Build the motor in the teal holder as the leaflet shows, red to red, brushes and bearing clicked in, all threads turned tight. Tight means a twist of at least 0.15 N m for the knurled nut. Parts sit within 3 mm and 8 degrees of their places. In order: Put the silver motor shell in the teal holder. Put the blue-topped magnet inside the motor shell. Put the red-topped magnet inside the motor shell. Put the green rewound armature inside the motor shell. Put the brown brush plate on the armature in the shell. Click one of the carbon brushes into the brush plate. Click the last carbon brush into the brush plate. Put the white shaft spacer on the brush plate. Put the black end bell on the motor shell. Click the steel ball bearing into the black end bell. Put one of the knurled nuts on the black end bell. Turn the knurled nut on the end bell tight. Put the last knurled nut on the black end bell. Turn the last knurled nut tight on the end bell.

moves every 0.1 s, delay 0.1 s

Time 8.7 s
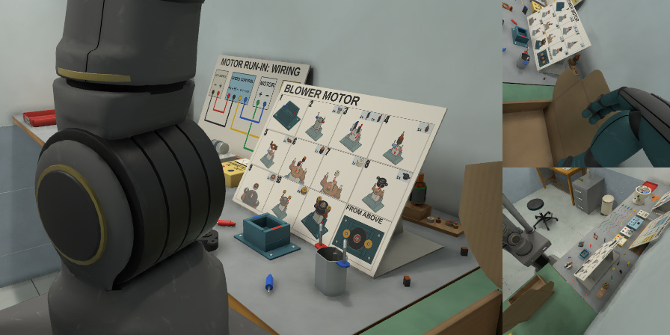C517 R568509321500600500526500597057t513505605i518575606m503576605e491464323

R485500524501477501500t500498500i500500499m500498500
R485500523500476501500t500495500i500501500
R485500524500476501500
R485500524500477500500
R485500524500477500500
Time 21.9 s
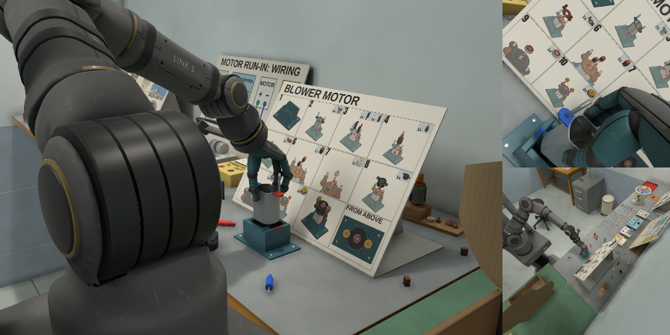C517 R506576454499600501579500561033t512515605i517560605m503561605e448497376

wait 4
R502500499
hold
R502500499
hold
hold
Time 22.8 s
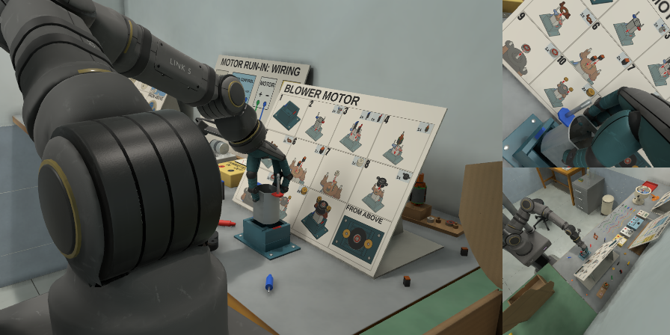C517 R507577454499600501580500560033t512515605i517560605m503561605e447499376

R501500500500501500500
R501500500499502499500
R501501500
R501503500499501499500
R501505500
R501506500
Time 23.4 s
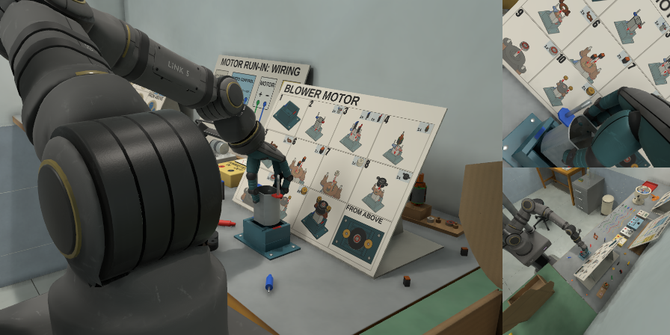C517 R507578454500600500581500559033t512515605i517560605m503561605e446500377

R501506499
R501506499
R501507499t503517496m500494498
R501506500
R501506500
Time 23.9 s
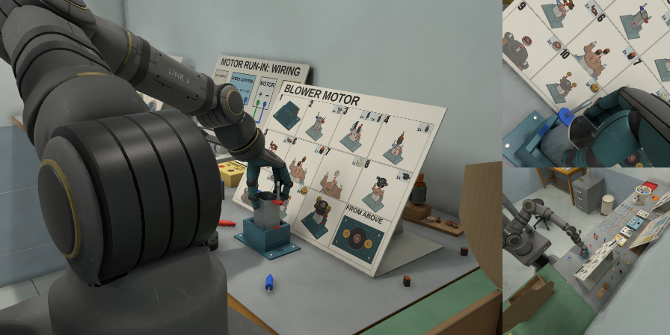C517 R507581454501600500581500559033t513515605i517560605m503560605e446502378

R501506500
R501506499
R501506499
R501506499
R501506500
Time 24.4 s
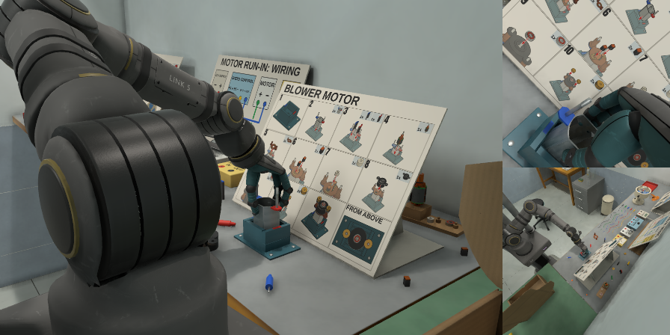C517 R507584454501600500581500559033t514515604i517560605m503560605e446503378

R501504500t500517497m501495499
R501503500
hold
hold
hold
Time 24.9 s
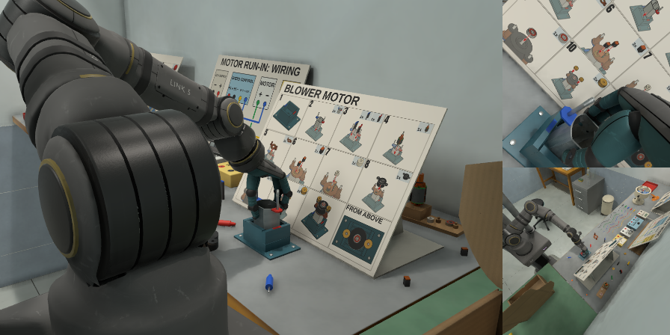C517 R507585454501600500581500559033t513514605i517560605m504560605e447504379

Rt501513498i500492498m500496499
Rt500505500i500497500m500499500
Rt500499500i500501500m500501500
Rt500499500i500501500m500501500
Rt500498500i500502500m500502500
Rt500498500i500502500m500503500
Rt500495500i500507500m500507500
Rt500495500i500508500m500508500
Rt500497500
hold
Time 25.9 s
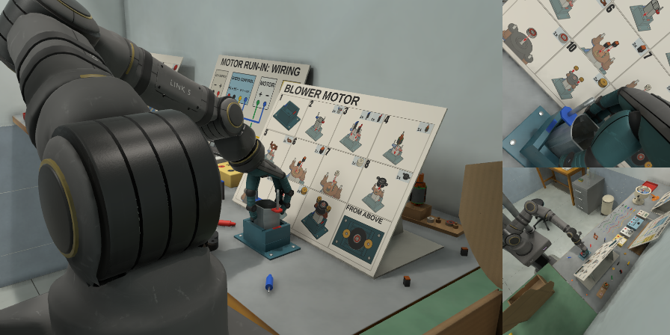C517 R507585454501600500581500559047t513508605i518567605m504568606e447504379

hold
Rt500501500
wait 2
R501498499
R501495499
R501491499
R501488500
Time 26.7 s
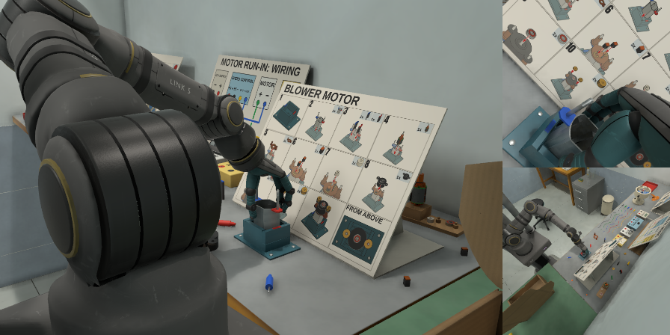C517 R507584454501600500581500559049t513508605i518570605m504571606e447504379

R501486500
R501483500
R501480499
R500474499
R500469500
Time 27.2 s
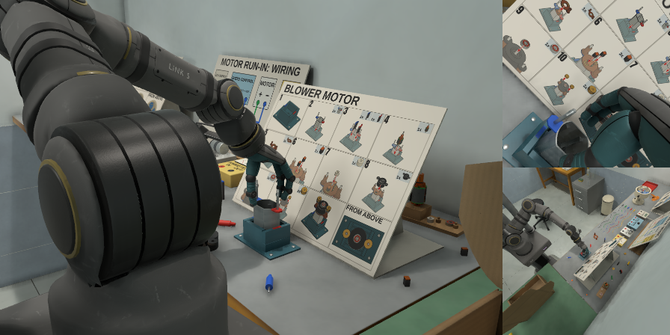C517 R507578454501600500581500559049t513508605i518570605m504571606e446501377

R501469500
R501474500
R501483500
hold
hold
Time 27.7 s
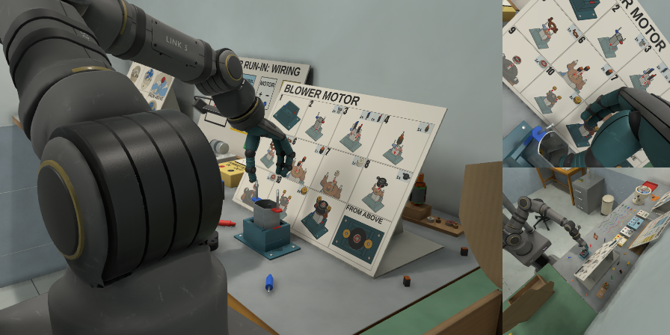C517 R507567454501600500581500559049t513508605i518570605m504571606e446496374

hold
R501500499
hold
Rt500498500i500503500m500496498
Rt500492500i498509500m500484491
Rt500486500i496515500m501469473
Rt500484499i496515499m501472467
Rt500489498i497509498m502485469
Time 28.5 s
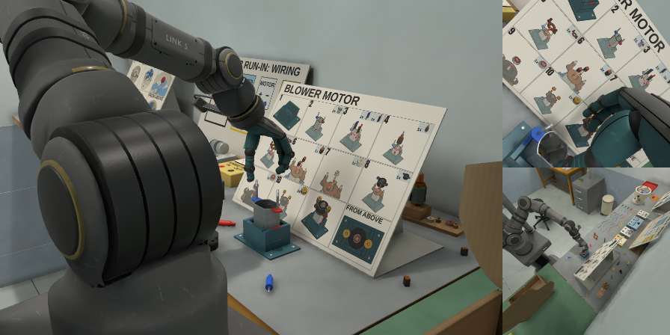C517 R507566454501600500581500559053t513501605i516580606m504552594e446496374

hold
hold
Rm500500497
R501498500t500507501i500497501
R502492503500499500500t500513501i500492501
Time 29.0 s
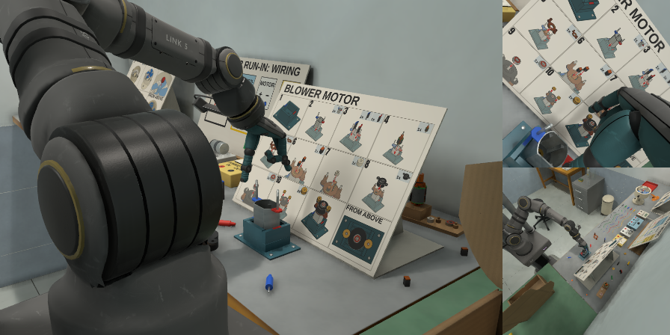C517 R507566454501600500581500559060t513490603i513589604m505537563e446496374

R504485507500498500500t500515501i500489501e503500502
R508483516500495500500t500512500i500488500
R511485525500493500500t500512500i500487500
R512490528500493500500t500514500i500487500
R512494527500494500500t500514500i500487500
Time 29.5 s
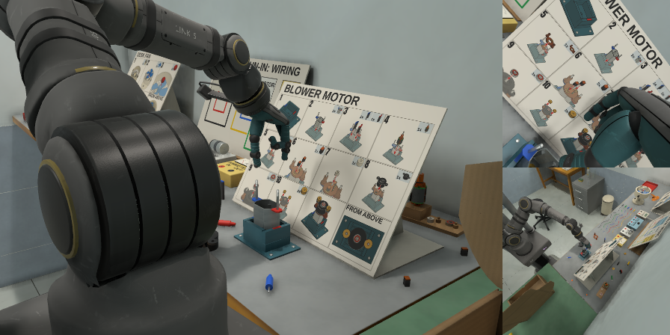C517 R509561460501600500577500563031t513510605i513571605m505537562e450496376

R510497522501495501500i500488500
R508499517501496501500t500500499i500497500
R505500510t500499500i500499500
Ri500499500
Rt500504499i500495499m500500499
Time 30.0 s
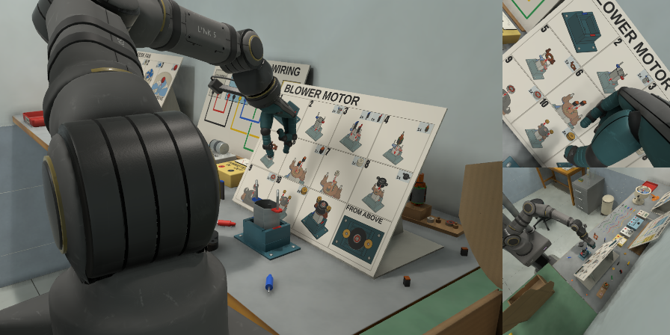C517 R512560469500600500574500568017t513519604i513560605m505537562e457498381

Rt500501500i500499500m500499500
Rt500502500i500499500
Rt500505499i500496499m500500499
Rt499500500i499500500m500501500
R500499500t500503500i500497500m500500499
R500498500t500499501i500501501m500500501
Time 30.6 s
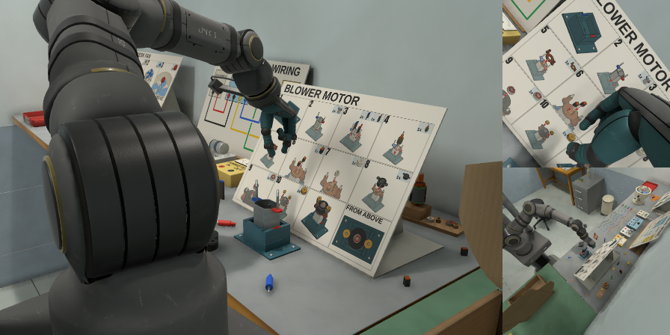C517 R512560469500600500573500568011t513523604i513556605m505537561e457498382

Rt500502500i500498500
Rt500499500i500501500
hold
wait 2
B500503500
B502513500
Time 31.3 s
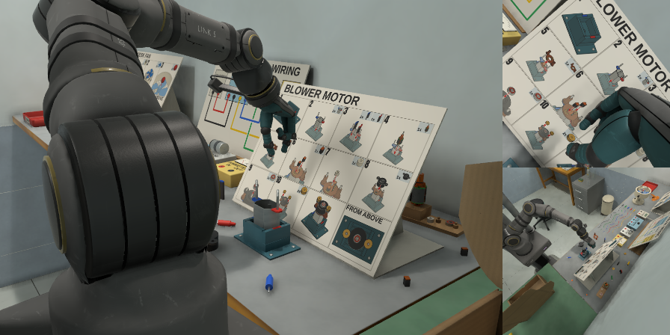C517 R512560469500600500573500568012t513522604i513557605m505537562e457498382

B504527500
B505540501
B506551501
B507558501
B507560501
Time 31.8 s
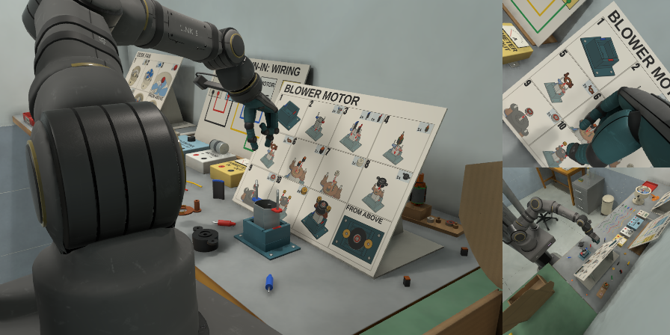C517 R502560482500600500573500568012t513522604i513557605m505537562e448498395

B507559501
B507555501
B506547501
B504535500
B502522500
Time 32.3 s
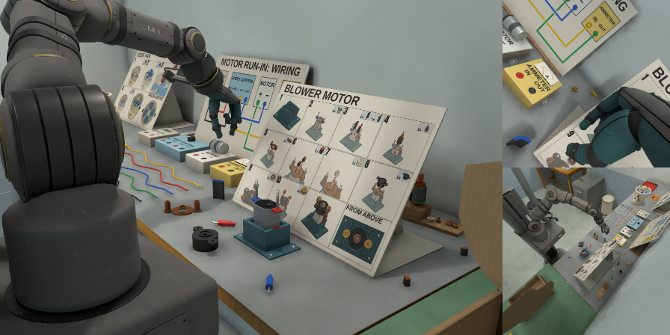C517 R484560507500600500573500568012t513522604i513557605m505537562e430498419

hold
hold
hold
hold
hold
